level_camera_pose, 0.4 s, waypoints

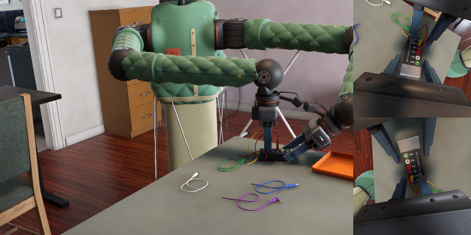R 239 437 1120, 0 100 0, -21 0 -98, 32. L 292 461 1097, -77 62 17, 21 0 98, 59. Camera 479, -2 29 96, 100 7 0
R560609530500600500479500402032 L573615524423562517521500598059

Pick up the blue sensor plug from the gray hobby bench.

L573615525423562517521500598060
